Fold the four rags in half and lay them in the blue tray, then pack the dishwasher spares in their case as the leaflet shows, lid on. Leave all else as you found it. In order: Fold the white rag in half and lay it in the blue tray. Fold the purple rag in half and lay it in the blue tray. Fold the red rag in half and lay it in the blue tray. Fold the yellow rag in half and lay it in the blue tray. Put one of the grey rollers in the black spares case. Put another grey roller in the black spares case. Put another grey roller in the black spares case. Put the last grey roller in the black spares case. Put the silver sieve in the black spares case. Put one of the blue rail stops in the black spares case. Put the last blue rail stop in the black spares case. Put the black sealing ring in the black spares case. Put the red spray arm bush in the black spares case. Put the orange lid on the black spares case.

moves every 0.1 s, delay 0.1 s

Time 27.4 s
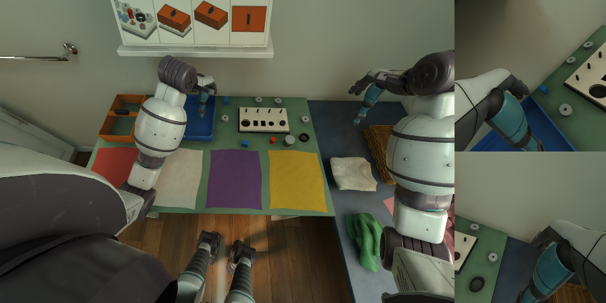C564 R612608352500600501529499596119t521486652i530630654m506630655e621624238 L478634379500600500471501404119t521514652i530370654m506370654e419645275 E517564

hold
E501490
E502465
E504431
E506398
E507377
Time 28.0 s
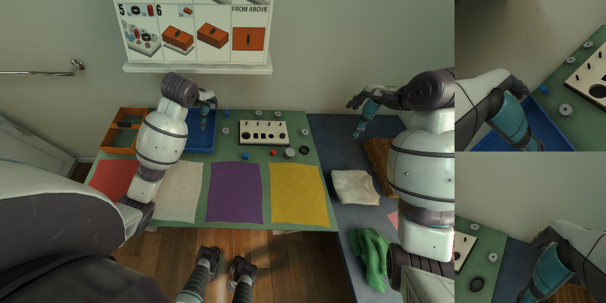C555 R613610348500600501530499595119t521486652i530630654m506630655e621626234 L479637376500600500470500405119t521514652i530370654m506370654e420648273 E518555

E508373
E507388
E505420
hold
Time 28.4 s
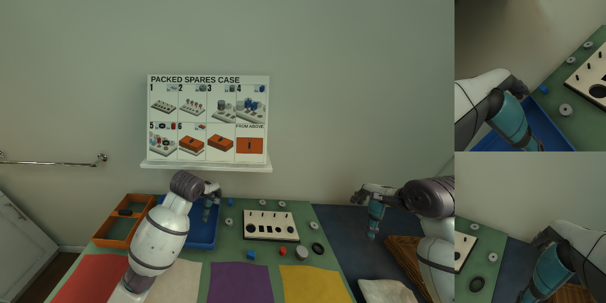C526 R617620338500600501533499594119t521486652i530630654m506630655e621636224 L484647371500600500467500406119t521514652i530370654m506370654e421658269 E520526

hold
hold
hold
hold
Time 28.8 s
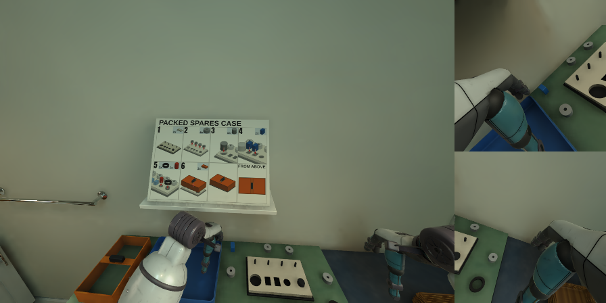C520 R618623337500600501534499594119t521486652i530630654m506630655e621639223 L485649370500600500466500406119t521514652i530370654m506370654e421660269 E520520

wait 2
E495508
E480532
E459565
E441595
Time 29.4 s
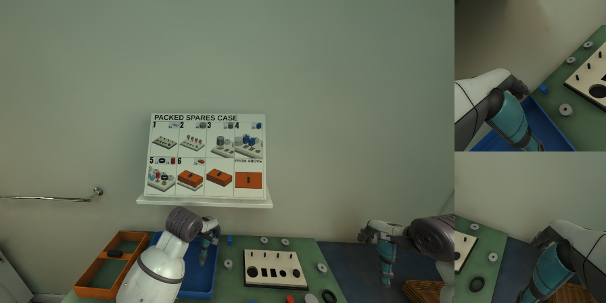C526 R611620345500600501528499596119t521486652i530630654m506630655e621637231 L476647369500600500472500404119t521514652i530370654m506370654e419658265 E516526

E433607
E439597
E457568
hold
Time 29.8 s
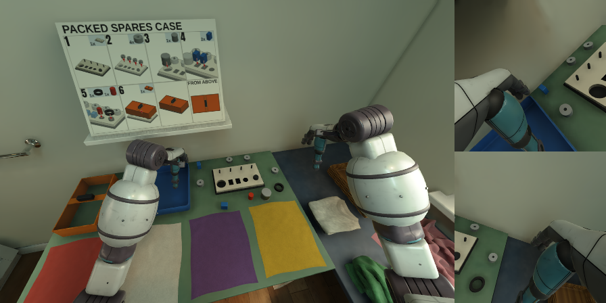C549 R577612373500600501503499600119t521486652i530630654m506630655e616628265 L441638363500600500497500400119t521514652i530370654m506370654e412649247 E502549

hold
hold
hold
hold
hold
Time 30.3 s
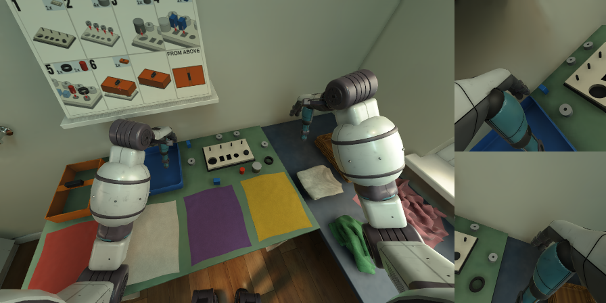C552 R573611376500600501499499600119t521486652i530630654m506630655e615627270 L436637362500600500501500400119t521514652i530370654m506370654e411648245 E500552

hold
B494501505
B482504515
B467508527
B454511538
B444512546
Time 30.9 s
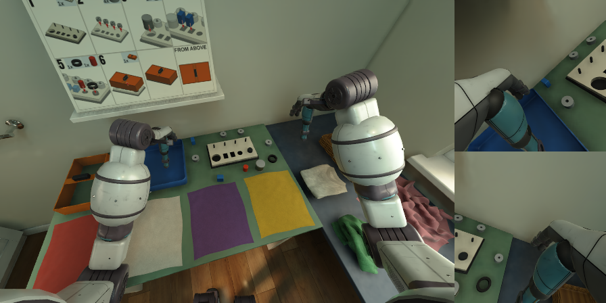C552 R572612376499600500499500600119t521486652i530630654m506630655e612627268 L436638361500600500501500400119t521513652i530370654m506370654e409648239 E500552

B439513550
B439513551
B444512547
B452510540
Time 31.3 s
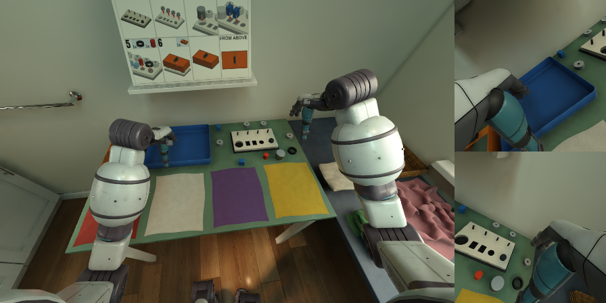C552 R573611377500600501499499600119t521486652i530630654m506630655e614627270 L437637362500600501501501400119t521514652i530370654m506370654e411649241 E500552

B464507530
B479504519
hold
hold
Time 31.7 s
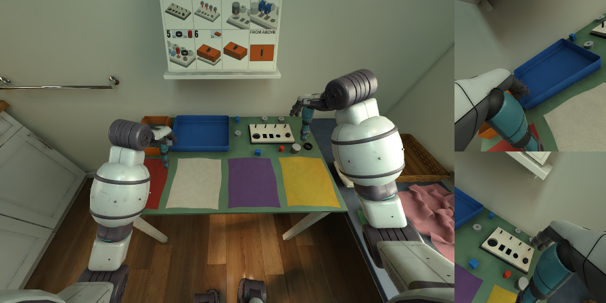C552 R573610377500600501500499600119t521486652i530630654m506630655e615627272 L437637362500600501501501400119t521514652i530370654m506370654e412649246 E500552

hold
hold
hold
hold
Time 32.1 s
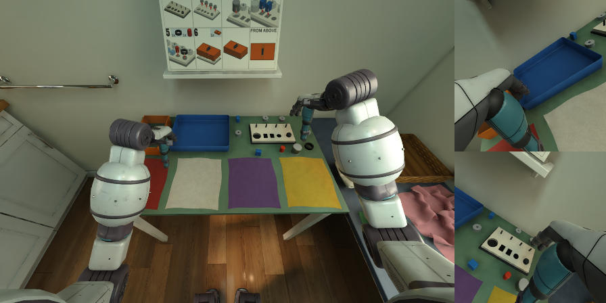C552 R573611376500600501499499600119t521486652i530630654m506630655e615627270 L436638362500600500501500400119t521514652i530370654m506370654e411648245 E500552

hold
hold
hold
hold
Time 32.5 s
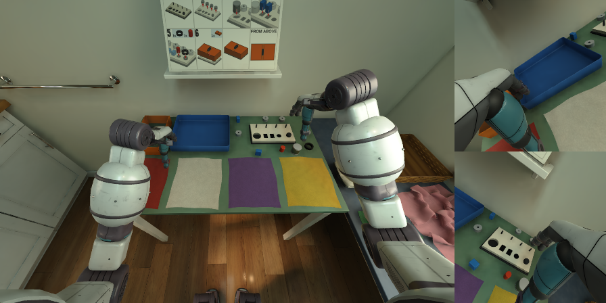C552 R573611376500600501499499600119t521486652i530630654m506630655e615627270 L436637362500600500501500400119t521514652i530370654m506370654e411648245 E500552

R494501497t500501500i500499500m500499500 L500500498t500499500i500501500m500501500
R488503495t500504501i500496501m500496500 L500501497t500496501i500504501m500505500
R481506492500499500500t500507501i500493501m500492500 L501502497500501500500t500493501i500507501m500508500
R475507490t500509501i500491501m500490500 L501502496500502500500t500491501i500509501m500510500
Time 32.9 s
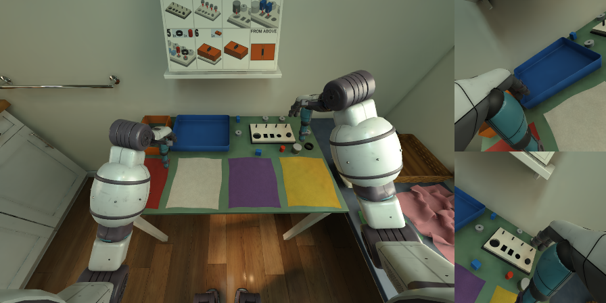C552 R569612375500600501499499600117t521489653i530626654m506627654e613629270 L437638361500600500500500400117t522511653i530374654m506373654e411649244 E500552

R468510488500499500500t500510500i500490500m500489500 L501502494500502500500t500490500i500510500m500510500
R461511485t500510500i500490500m500490500 L501503493500502500500t500490500i500510500m500510500
R460512484500499500500t500511500i500490500m500490500 L501503492500502500500t500490500i500510500m500510500
R459512484500498500500t500511500i500490500m500490500 L502504492500502500500t500489500i500510500m500511500
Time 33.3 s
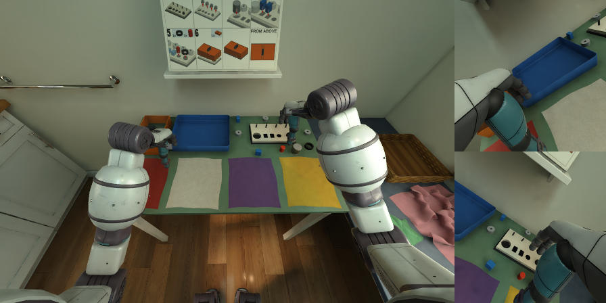C552 R556616370500600501498499600090t522502653i530613655m506614654e607633269 L437639359500600500497500400091t522498653i530387655m506386654e410649241 E500552

R460513485499498500500t500511500i500490500m500489500 L502504492500502500500t500489500i500510500m500511500
R459514485499498500500t500511500i500490500m500489500 L502504493500502500500t500489500i500510500m500511500
R460515485t500510500i500490500m500489500 L502505493500502500500t500490500i500510500m500510500
R460515484500499500500t500502500i500499500m500499500 L502505492500502499500t500497500i500504500m500505500
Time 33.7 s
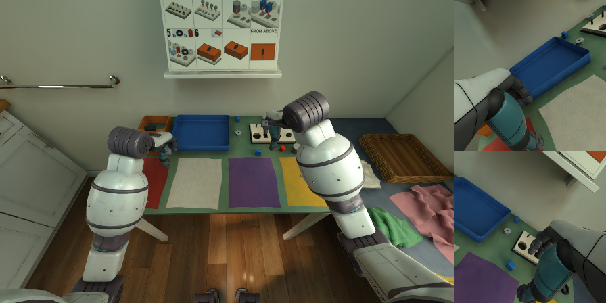C552 R539621363500600500496500600063t522516653i530600655m506600655e599638268 L438640356499600501495501400063t522484653i530400655m506401655e410649237 E500552

R460514484500498500500t500510499i500493499m500497499 L502505492500502499500t500498500i500504500m500504500
R460515485t500499500i500497500m500497500 L502505492500502500500t500497500
R461517485500498500500t500502500 L502507492499502500500t500499500m500501500
R461518485t500506500i500495500m500497500 L502507492499503500500t500494499i500505499m500502499
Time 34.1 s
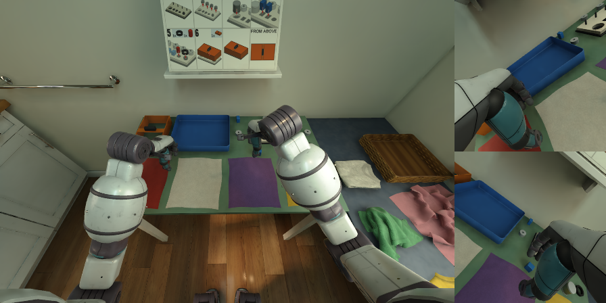C552 R523628357500600501494499600052t522521653i530594655m506595654e590642266 L439643352500600501492501400054t522480653i530406655m506406654e409650233 E500552

R461518485500498500500t500501500i500501500m500499500 L502507493500503500500t500499500i500500499m499500500
R461519485i500502500m500501500 L502508492i500499500m500499500
R462521485500498501500i500503500m500501500 L502510492500502500500
R464523486 L502510492500503500500
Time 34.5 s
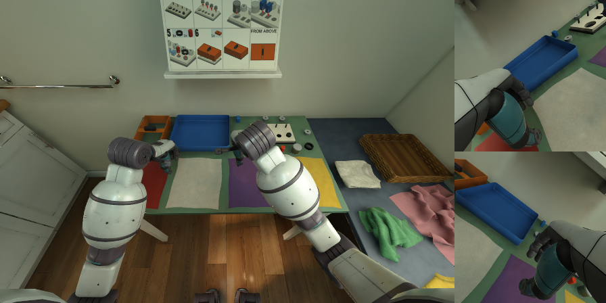C552 R507635351500600501492499600051t521523653i530594655m506594654e581646262 L440646349500600500489500401052t522478653i530406654m506406654e408650228 E500552

R465524487500498500500e484507491 L503511492500503500500
R466526487e486506491 L503513492500503499500
R470526489500498500500 L503513494
R476525491 L502513494500502500500
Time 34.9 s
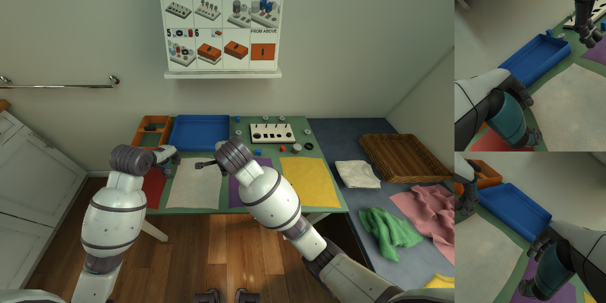C552 R492646345501600500489500599052t521522653i530594655m506594654e574649258 L441651346500600500484500401053t522479653i530406655m506405654e408650223 E500552

R483522493500499501500 L503512495500502500500
R487520495500499501500 L502511496
R491516497 L502509497500501500500
R495512498 L501506498
